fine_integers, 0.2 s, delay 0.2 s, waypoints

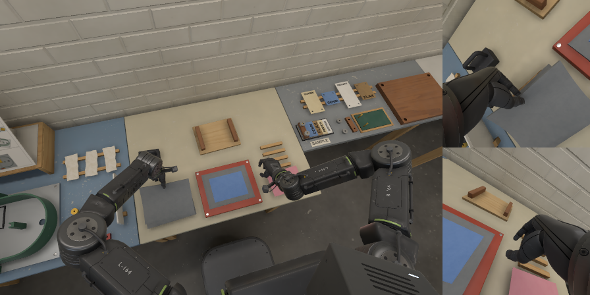R 450 -131 915, 17 19 -97, 98 -11 15, 14, tips 13 21 104, 12 58 105, 6 36 62, -8 34 55, -18 33 50. L 491 268 899, -56 2 -83, -83 3 56, 0, tips 13 -31 105, 14 -45 106, 5 -37 59, -8 -34 53, -18 -33 48. Base. Camera 205 153 1830, 38 -15 -91, -26 -96 5
44980,-13074,91466,-22850,-20716,-3963,1370,1264,2094,10444,1240,5813,10508,551,3635,6244,-817,3384,5521,-1824,3307,5000,49141,26760,89860,18536,-19203,-5889,0,1273,-3144,10546,1356,-4535,10608,548,-3653,5920,-817,-3355,5259,-1790,-3254,4764,0,0,0

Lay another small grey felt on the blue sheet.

40996,-18484,92338,-23042,-21555,-5447,1347,1256,2105,10444,1209,5836,10509,547,3640,6259,-819,3306,5463,-1813,3306,5005,46302,26787,94237,18507,-19186,-5902,31,1305,-4134,10256,1501,-3574,10334,548,-3655,5702,-818,-3362,5085,-1741,-3329,4593,7,-14,-2
